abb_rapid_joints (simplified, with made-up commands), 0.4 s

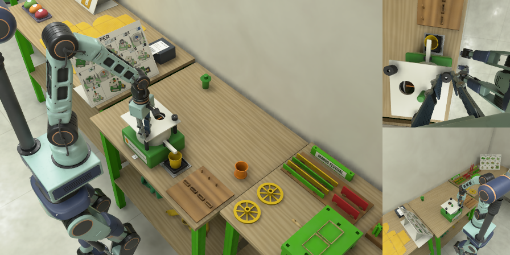R joints 28 6 18 137 -3 37 59, 334 -59 976, 0 0 -100, -92 -39 0, 26. Torso joints 383. Base. Camera -288 -1111 2264, 44 53 -72, 77 -64 0
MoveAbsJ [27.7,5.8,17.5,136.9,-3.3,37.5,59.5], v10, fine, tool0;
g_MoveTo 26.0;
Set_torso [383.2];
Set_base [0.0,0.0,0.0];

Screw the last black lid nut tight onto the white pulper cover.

MoveAbsJ [29.8,5.6,19.8,137.3,-3.8,37.0,114.7], v30, fine, tool0;
g_MoveTo 0.2;
Set_base [-0.2,0.0,0.0];
